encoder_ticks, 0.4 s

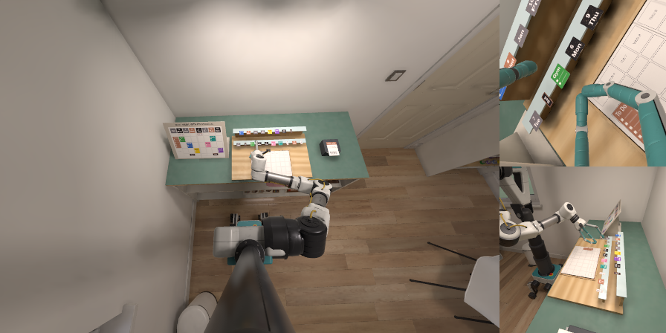R joints 39 33 -78 112 4 -78 -101, 594 -62 112, 65 1 -76, -76 0 -65, 40, tips 0 -68 198, 5 2 199, -5 1 198. Torso joints 494. Base. Camera 33 -8 1194, 38 -1 -93, -2 -100 0
2489,2426,1159,3322,2098,1155,897,40,0,-68,198,5,2,199,-5,1,198,494,0,0,2048

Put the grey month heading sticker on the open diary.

2443,2407,1138,3163,1785,1319,1037,37,0,-68,198,4,2,198,-2,2,198,494,0,0,2048
